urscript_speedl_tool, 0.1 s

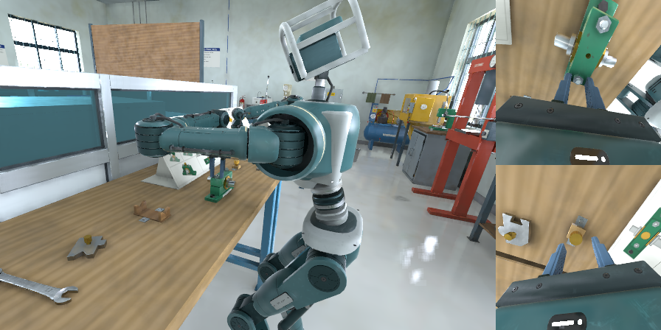R -41 333 1203, -1 100 0, -95 0 -30, 49. L -97 315 837, 0 100 -1, 98 0 -21, 27. Base. Camera 412, 2 31 95, 100 -6 0

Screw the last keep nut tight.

speedl(in_tool([0.000, 0.000, 0.000, 0.00, 0.00, 0.00]), a=5) # right
rq_move(141) # right
speedl(in_tool([0.000, 0.000, 0.000, -0.02, -0.01, -1.14]), a=5) # left
rq_move(192) # left
set_base([0.000, 0.000, 0.00])
